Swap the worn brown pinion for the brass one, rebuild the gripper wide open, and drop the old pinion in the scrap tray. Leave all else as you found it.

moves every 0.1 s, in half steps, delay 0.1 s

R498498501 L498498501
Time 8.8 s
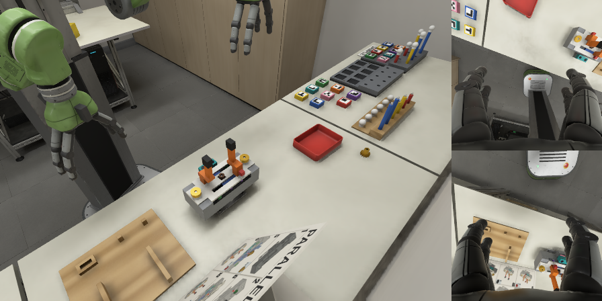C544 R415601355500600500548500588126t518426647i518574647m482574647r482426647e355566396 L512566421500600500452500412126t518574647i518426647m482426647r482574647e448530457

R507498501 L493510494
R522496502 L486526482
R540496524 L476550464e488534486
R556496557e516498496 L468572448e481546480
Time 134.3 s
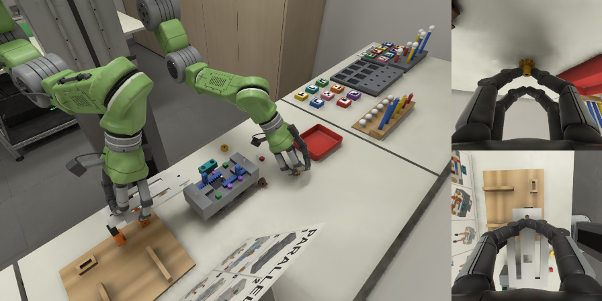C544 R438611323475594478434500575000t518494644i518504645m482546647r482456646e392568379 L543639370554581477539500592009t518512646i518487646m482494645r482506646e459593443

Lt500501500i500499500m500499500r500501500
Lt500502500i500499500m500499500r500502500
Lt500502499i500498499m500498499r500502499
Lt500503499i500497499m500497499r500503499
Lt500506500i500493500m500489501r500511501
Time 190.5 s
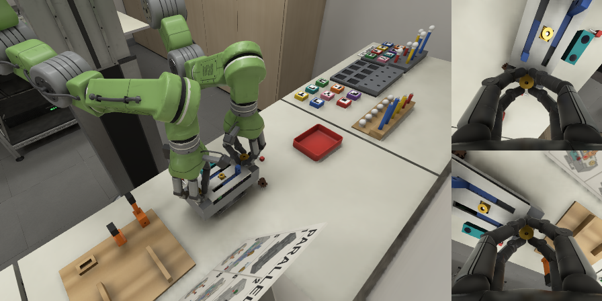C544 R473623339500600500471500404000t519493647i518508647m482508647r482492647e405566376 L503623366500600500412500548000t518508646i518493647m482490647r482509647e464585428

Rt500506497i500492496m500490495r500509496 Lt500496500m500505500r500495500
Rt500518490i500475486m500473484r500526485 Lt500494497i500510495m500509496r500491496
Rt500525485i500467478m500465476r500534477 Lt500481490i500528483m500526485r500473484
Rt500524485i500468478m500467477r500533477 Lt500471481i500541469m500539471r500460470
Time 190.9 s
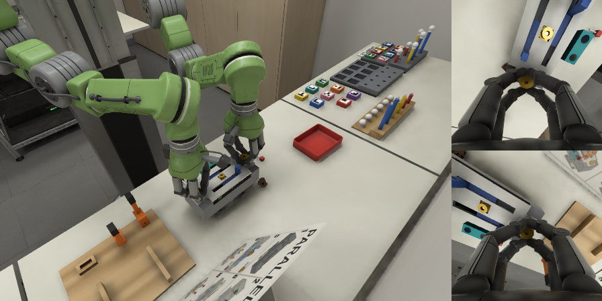C544 R472623339500600500471500404000t519497645i518504645m482503645r482496646e405566376 L503623367500600500412500548000t519504645i518497646m482494646r482505646e464585428

R498498501499508498500t499521487i500471481m500469479r500531479 L498498501500508500500t500477486i500534476m500534476r500465476
R499498503499542498500t499524484i500467477m500466475r500535475 L498498501498542501500t500479487i500531479m500529481r500471481
R499498503500582500500t499527482i500464473m500463471r500538471 L498498501500580500500t500478486i500533477m500531479r500470479
R500498500500604500500t499524484i500468477m500466475r500535475 L497498499499602498500t500475483i500537472m500535474r500466474
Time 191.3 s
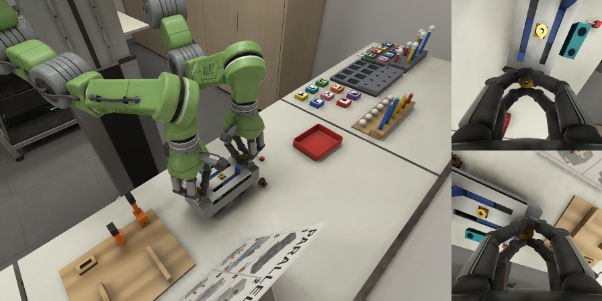C544 R472623340500600500446500416000t519497645i518503644m482503646r482496646e405567376 L503623367500600500429500570000t519504645i518496646m482496645r482503645e464585428

R500498500500610500500t499526482i500465474m500462471r500538471 L497498499499608498500t499472481i500541468m500538470r500462470
R498496501500610500500t499529479i500462470m500460467r500540467 L498498501500608500500t499472480i500541466m500539468r500461468
R500498500500610500500 L498498501500608500500
R500498500499610498500m500459466 L497498499500608500500
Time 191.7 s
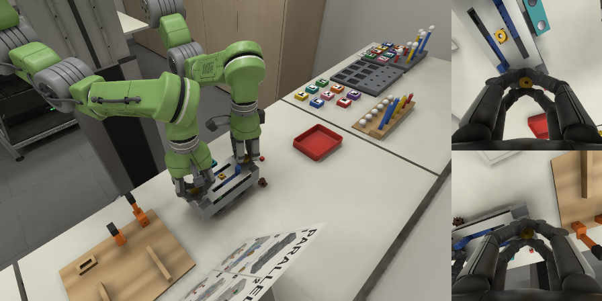C544 R472623339500600500402500478000t519497646i518503644m482503646r482496646e405570376 L503623367500600500497500600000t519503645i518496646m482496645r482503645e464583429

R498496501499610498500 L496498502500608500500
R498498501500610500500 L498498501500608500500t499473481
R500498500500610500500 L497498499499608498500i500542465
R500498500500610500500 L496498502499608498500m500538469
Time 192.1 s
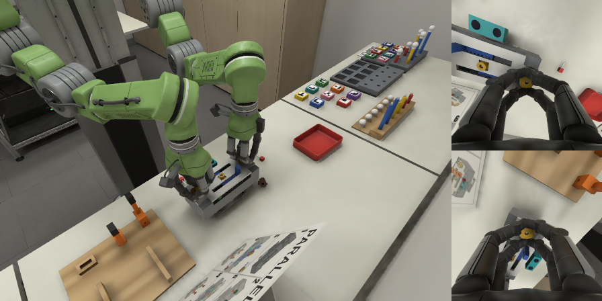C544 R473623340500600500415500553000t519496646i518502644m482503646r482497645e405573376 L503623366500600500567500574000t519501644i518495647m482497645r482503645e463582429

R500498500500610500500 L496498502499608498500i500543464
R498498501500610500500 L498498501500608500500
R498498501500608500500 L498498501500608500500
R498498501500610500500t499531478 L498498501500608500500r500459467
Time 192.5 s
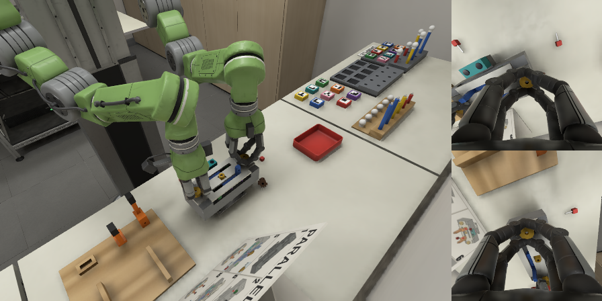C544 R473623340500600500477500597000t519495646i518502644m482504646r482496645e406576375 L503623366500600500600500507000t519501644i518494648m482497645r482505646e463579430

R498498501500610500500 L496498502499606498500m500539469
R498498501500610500500 L496498502499608498500i500545463
R498498501500610500500r500539468 L498498501499608498500
R498498501500610500500 L498498501500608500500
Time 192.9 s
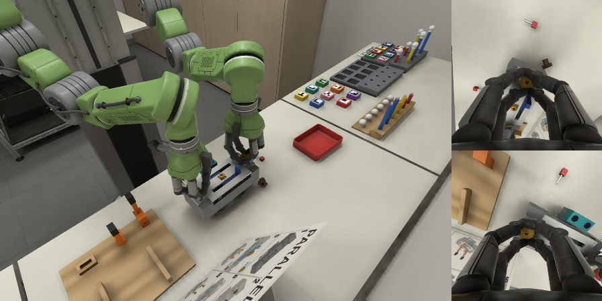C544 R473623340500600500552500586000t519495646i518501643m482504646r482498645e406578375 L503623366500600500577500436000t519501644i518493648m482498644r482504646e462577430

R498498501500610500500 L498498501500608500500
R498498501500608500500 L498498501499608498500
R498498501500610500500 L498498501499608498500r500458466
R498498501500610500500m500457464 L498498501499606498500
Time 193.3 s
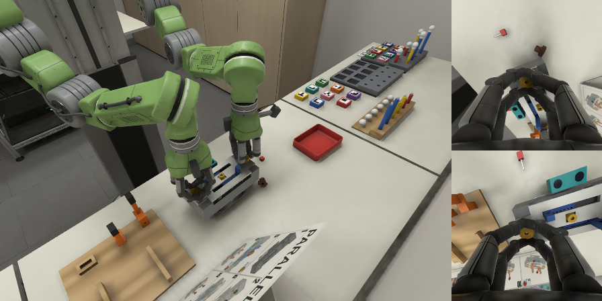C544 R473623340500600499597500525000t519494647i518501643m482505647r482497645e407580375 L503623367500600500511500401000t519501644i518493648m482498644r482506647e462574431

R498498501502610499500 L497498499500606500500
R498498501501610497500r500538469 L498498501500608500500m500536471
R498498501499610498500 L498498501500608500500t499476484
R498498501500608500500 L498498501499608498500r500458465
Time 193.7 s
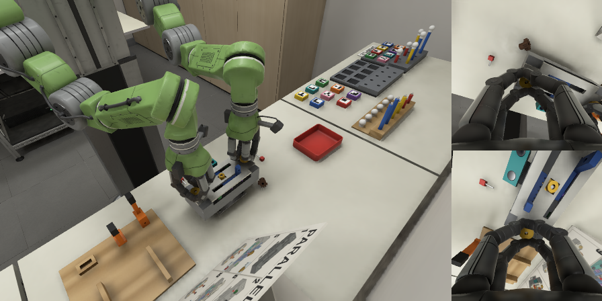C544 R473623339500600500586500449000t519494647i518501643m482505647r482499644e407582375 L503623366500600500440500420000t519498642i518494648m482499644r482505647e462571431

R498498501500602500500 L498498501499600498500
R498498501500566500500 L498498501500566500500i500545462
R498498501500528500500t500533477
Rt500531479i500467475m500457467r500535473
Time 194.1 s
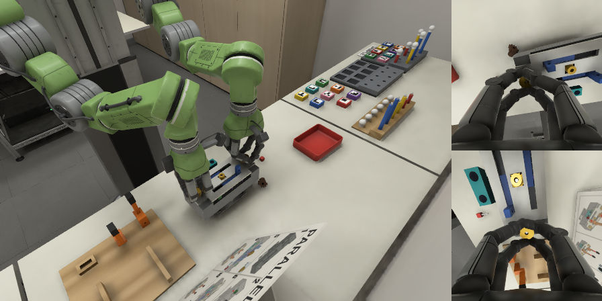C544 R473623339500600500552500415000t518493647i518501643m482505647r482500644e407582375 L503623366500600500410500457000t519498642i518493649m482499643r482507647e462569431

Rt500526484i500474483m500466476r500528481 Lt500482489i500541470m500530479r500462472
R498496501500496500500t500525485i500475484m500467477r500526482 Lt500485491i500538473m500527482r500465475
R498488501500484500500t500518489i500483490m500475484r500518489 L498490501498486501500t499492495i500529481m500519489r500473483
R498480501499464498500t500505496i500499499m500492494r500501498 L500482500498466501500t499505501i500510492m500502498r500491494
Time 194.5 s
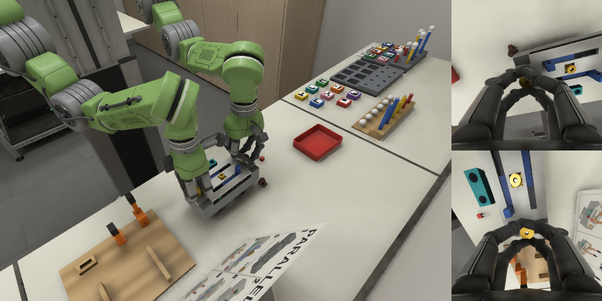C544 R473622339500600500556500417000t519494647i518500643m482507648r482500644e407582374 L503622366500600500411500454000t519498642i518492649m482499644r482508648e462570431

R499482503499434498500t500494499i500512503m500505498r500488502 L499484503500434500500t499514504i500496497m500489502r500505498
R499492503500406500500t500493500i500513504m500506499r500487503 L497492503500406500500t500514504i500494498m500488503r500506499
R498498501501392502500 L498498501500392500500i500495500
R498500501500388500500 L498498501500388500500
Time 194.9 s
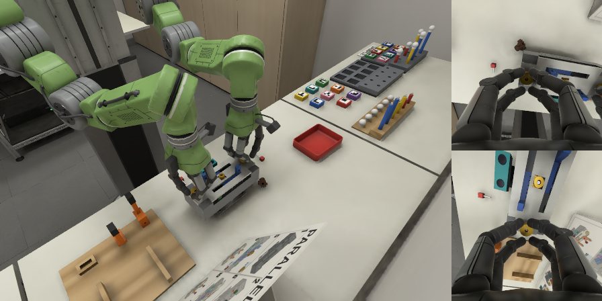C544 R473620340500600500592500462009t519487646i518512646m482513646r482488646e408580374 L503620366500600499452499413009t518513646i518487646m482488646r482513646e462571431

R498500501500386500500i500502500 L498500501501388502500
R498498501498388501500 L498500501501390502500
R498498501498388501500 L498498501500390500500
R499500503500388500500 L498498501500390500500
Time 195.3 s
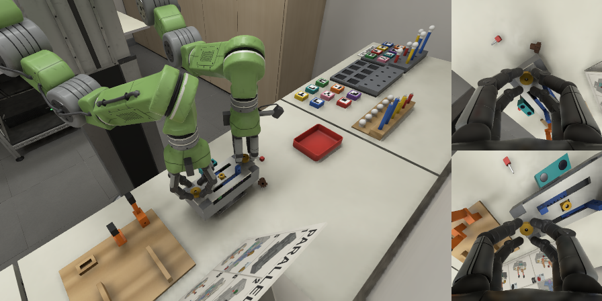C544 R473620339500600500592500540011t519487646i518514646m482514647r482486646e407579375 L503620366500600499528499404011t519514646i518486647m482487647r482514646e462574431

R496498502500388500500 L498498501500388500500
R496498502500388500500 L499500503501388502500
R498498501500388500500 L498498501501390502500
R498500501500388500500 L498498501501390502500
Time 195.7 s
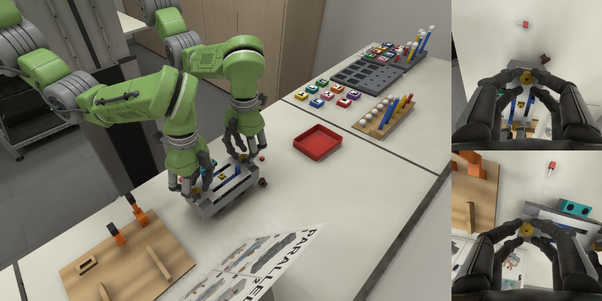C544 R473620340500600500536500593011t519487646i518514646m482514647r482486646e406576375 L503620367500600499588500452011t519514646i518486647m482487647r482514646e463577430

R498498501499388498500 L498498501500390500500
R498498501498388501500e498482501 L499500503500390500500
R498498501498388501500 L498498501500390500500
R499498503500388500500 L498498501501388502500
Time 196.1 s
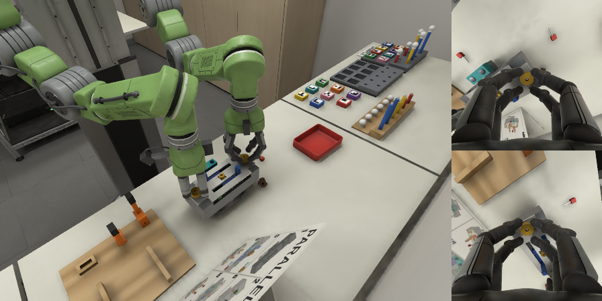C544 R473620339500600500458500591011t519487646i518514646m482514647r482486646e406573375 L503620367500600499596500528011t519514646i518486647m482487647r482514646e463580429

R499500503500388500500 L498498501501388502500
R498498501499388498500 L499498503500388500500
R498498501500388500500 L498498501500390500500
R498498501500388500500 L498500501500390500500
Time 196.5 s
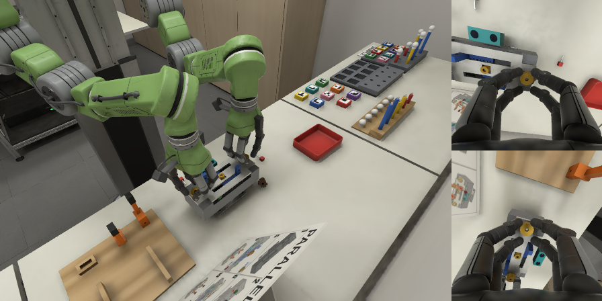C544 R473620340500600500406500534011t519487646i518514646m482514647r482486646e405571376 L503620366500600500547500588011t519514646i518486647m482487647r482514646e463582429

R498498501500388500500 L498498501500390500500
R498498501499388498500 L498498501500390500500
R498498501499388498500 L498498501499390503500
R497500503500388500500 L499498503498390501500
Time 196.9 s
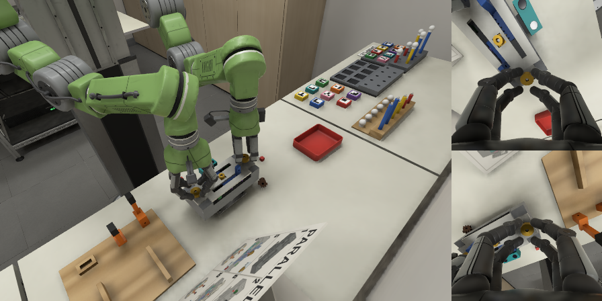C544 R473620340500600500410500456011t519487646i518514646m482514647r482486646e405568376 L503620366500600500471500596011t519514646i518486647m482487647r482514646e464584428

R498498501500388500500 L499498503500388500500
R498500501500392500500 L498500501500392500500
R498510501499418498500 L498508501500418500500
R498518501500446500500 L498518501500446500500
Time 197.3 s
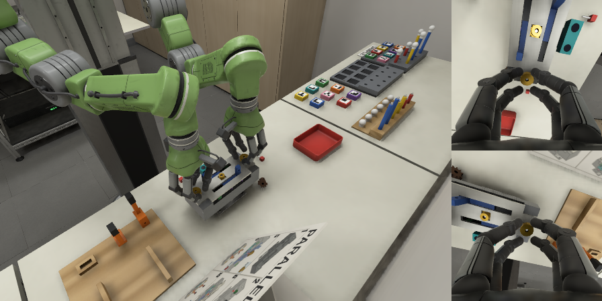C544 R473621340500600500461500408011t519487646i518514646m482514647r482486646e405565376 L503621366500600500415500553011t519514646i518486647m482487647r482514646e464585428

R498514501500474500500 L498514501500474500500
hold
hold
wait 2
Rt500503500i500497500m500497500r500502500 Lt500498500i500503500m500503500r500497500
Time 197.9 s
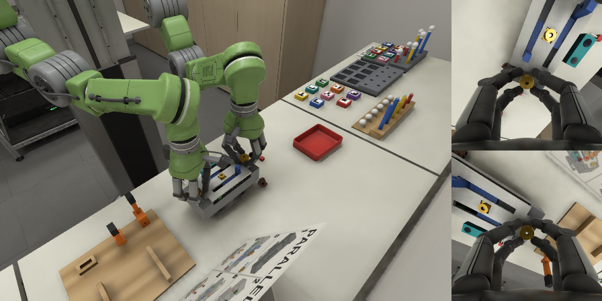C544 R473623340500600500472500404011t519487646i518514646m482514647r482486646e404566376 L503623366500600500410500543011t519514646i518486647m482487647r482514646e464586428

Rt500505500i500495500m500495500r500504500 Lt500496500i500505500m500505500r500495500
Rm500494500r500505500 Li500506500m500505500
Rt500505500i500495500m500494500r500505500 Lt500496501i500506500m500505500r500495500
Rt500505500i500495500m500494500r500505500 Lt500496501i500506500m500503500r500495500
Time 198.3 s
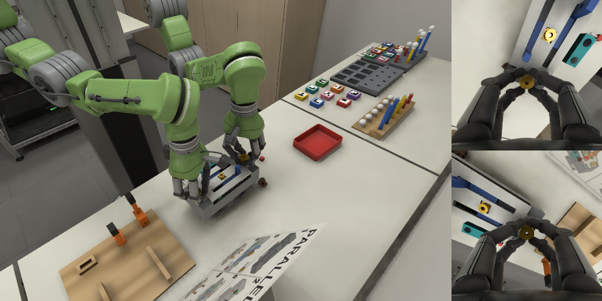C544 R473623340500600500472500404001t519492647i518509647m482509647r482490647e404566376 L503623366500600500410500543001t519509646i518492647m482491647r482510647e464586428

Ri500495500r500505500 Lt500495500m500500499r500494500
R498498501500506500500t500505498i500492497m500491496r500508497 L498498501500506500500t500494497i500510496m500510496r500491496
R498498501500542500500t500515493i500478489m500477488r500521489 L498498501500542500500t500485492i500523487m500524488r500478488
R498498501500582500500t500523487i500468479m500467479r500531480 L498498501500582500500t500477486i500533478m500534480r500469479
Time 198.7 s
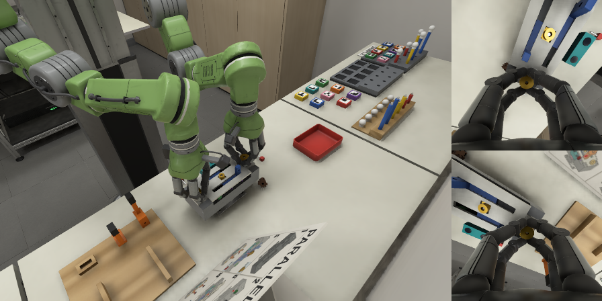C544 R473623340500600500462500408000t519495647i518506647m482505647r482494646e405566376 L503623366500600500415500553000t519506646i518495647m482494646r482505646e464586428

R499498503500604500500t499525485i500465476m500465476r500534477 L498498501500604500500t500477486i500534477m500533479r500468478
R499498503500610500500t499527482i500462472m500462472r500537473 L496496502500608500500t500475484i500537473m500535475r500464474
R498498501500610500500t499529479i500459467m500459467r500540469 L496496502500608500500t500473482i500540469m500538471r500461470
R498498501500610500500t500530478i500457465m500457465r500541467 L498498501500608500500t499470479i500543464m500541467r500458466
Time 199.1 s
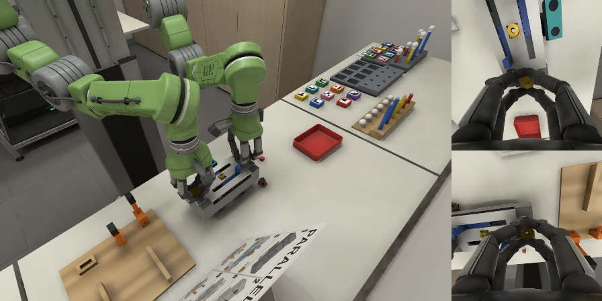C544 R473623340500600500409500459000t519497646i518506646m482505646r482495646e405569376 L503623366500600500474500596000t519505645i518495647m482496645r482505646e464585428

R498498501500610500500 L498498501499610498500
R498496501500610500500 L496498502499608498500i500543465
R498496501500610500500 L499496503500608500500t500473481
R498498501500608500500 L499498503500608500500
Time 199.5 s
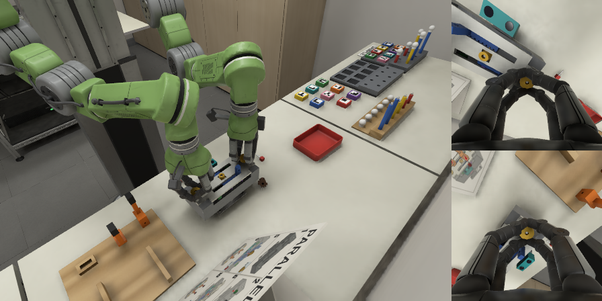C544 R473623340500600500406500535000t519497646i518506646m482504646r482495646e405572376 L503623366500600500548500588000t519503644i518496647m482496645r482505646e463584429

R498498501500608500500 L498498501500608500500
R499498503500610500500t499529479 L498496501499608498500
R499498503500610500500 L498496501499610498500i500543464
R498498501500610500500 L498498501499610498500
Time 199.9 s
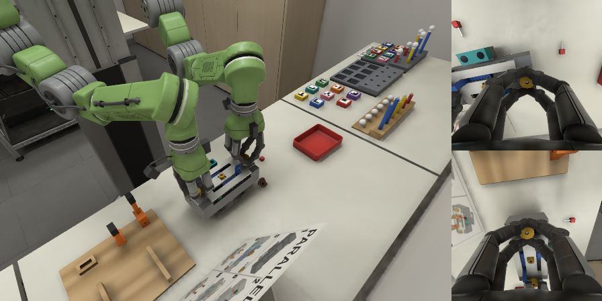C544 R473623340501600500457500590000t519497646i518506646m482504646r482495646e405575376 L503623366500600500596500529000t519503644i518495647m482496645r482505646e463582429

R498498501500610500500 L498498501500608500500
R499498503500610500500 L498498501500608500500
R499498503500610500500 L498498501499608498500
R498496501500608500500m500459466 L498498501499608498500
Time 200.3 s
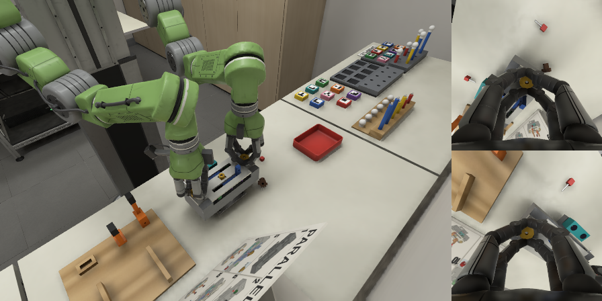C544 R473623340500600499533500594000t519497646i518506646m482503646r482497645e406577375 L503623366500600500589500455000t519503644i518494647m482496645r482505646e463580430

R498498501502610499500 L498498501499608498500
R498498501502610499500 L498496501500610500500
R498496501500610500500m500458465 L498496501500610500500
R498498501500610500500r500539468 L498498501500608500500
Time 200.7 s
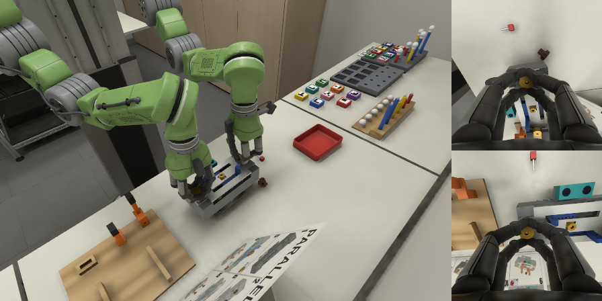C544 R473623339500600500590500544000t519497646i518506646m482504646r482498644e406579375 L503623366500600500532500405000t519503644i518494647m482496645r482505646e463577430

R499496503500610500500r500538469 L498498501497608499500
R499496503502608499500 L498498501497608499500
R499498503502608499500 L498498501499608498500
R498498501500610500500 L498498501499608498500
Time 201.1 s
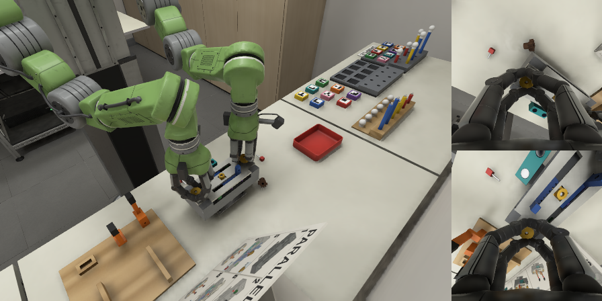C544 R473623340500600500595500469000t519497646i518506646m482505647r482498644e407581375 L503623366500600500458500409000t519502644i518494647m482497645r482505646e462575431

R498498501500610500500 L498498501500608500500
R499498503500602500500r500538470 L499498503500602500500t499476484i500541468m500537472r500461471
R498498501500566500500 L499498503500566500500t499477484i500543464m500538469r500460467
R499498503500528500500m500456463 Lt499482488i500538471m500532476r500464474
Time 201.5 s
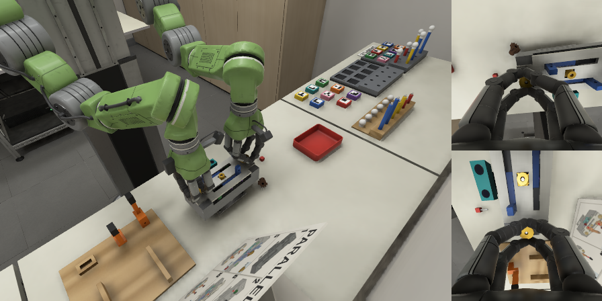C544 R473623339500600500556500417000t519498645i518504646m482506648r482498644e407582375 L503623366500600500411500454000t519499642i518494648m482499644r482505646e462573431

Ri500459466 L498498501500504500500t499482489i500538472m500531478r500465475
Lt499480487i500542467m500535474r500461470
R499496503500496500500t499527481i500459467m500456464r500537471e506512498 L498498501500498500500t499479486i500544465m500536472r500459468e503508497
R499488503500484500500t499519487i500468477m500465475r500528480e507508497 L500490500500486500500t499486492i500535476m500526482r500469479
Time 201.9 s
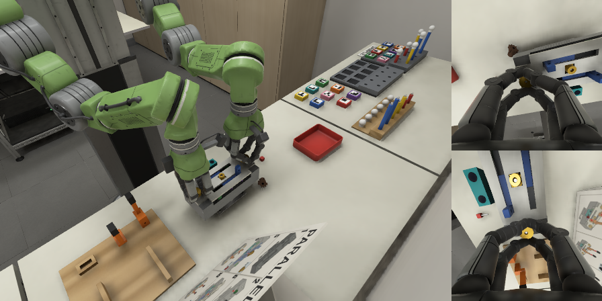C544 R473623339500600500554500416000t519499644i518505646m482506648r482498644e407582374 L503623366500600500410500455000t519499642i518493648m482499644r482505646e462573431

R499480503500464500500t500501497i500490493m500488491r500507495e506496498 L500482500500468500500t499502500i500513491m500505496r500490493e504502494
R499482503500432500500t500488502i500506499m500505498r500490501 L498482501500440500500t499513504i500496498m500489502r500506499
R497494503500402500500t500488502i500508500m500507499r500488502 L497492503500418500500t500514504i500494498m500487503r500508500
R496500502500386500500t500491503r500490503 L497498503500408500500
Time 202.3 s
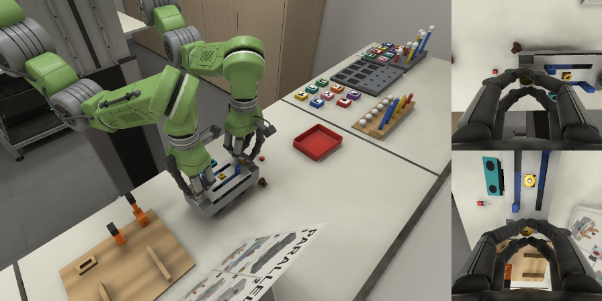C544 R473620340500600500585500447004t519490645i518509645m482510646r482491645e408581374 L503620367500600500433500425003t518510645i518490646m482492645r482510646e462574431

R497498499500382500500i500505501 L498498501500406500500t500504501
R497498499498384501500 L500500500501406502500
R498498501498384501500 L498500501501406502500
R499498503500384500500 L499498503500406500500
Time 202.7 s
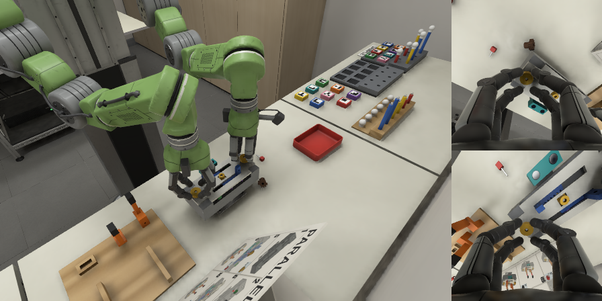C544 R473620339500600499596500526012t519486647i518514646m482514646r482486647e407580375 L503620366500600500494500400011t518514646i518486646m482487647r482514646e463576430

R498500501500388500500 L497500503500410500500
R498510501500414500500 L498510501500428500500
R498518501500444500500 L500518500500450500500
R498514501500472500500 L498514501500474500500
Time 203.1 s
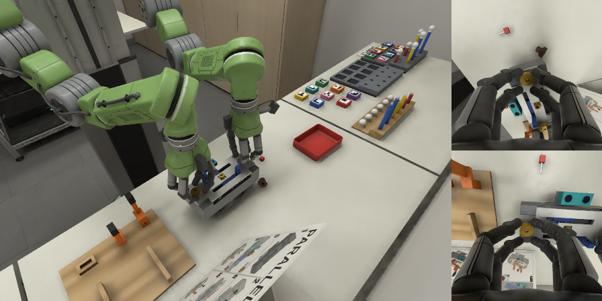C544 R473622340500600500563500578012t519486647i518514646m482514646r482486647e407579375 L503622367500600499544500410012t518514646i518486646m482486647r482514646e463579430

R498504501
L498498501
hold
hold
